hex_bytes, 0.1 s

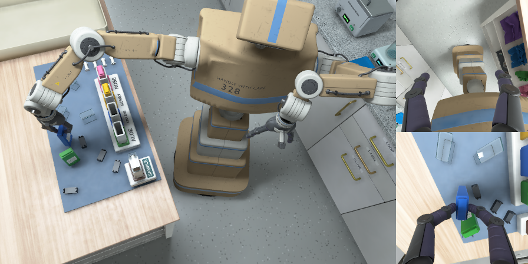R -429 1126 470, 0 100 0, 100 0 0, 17, tips 0 -17 146, 0 17 146. L 349 959 403, 0 100 0, -100 0 9, 126, tips 0 75 146, 0 -74 147. Base. Camera 1269, 9 91 40, 100 -10 0

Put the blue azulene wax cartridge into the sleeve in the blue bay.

8618B876980980379DFAB800800800800800800800800800800800800000800800800800800800800800800
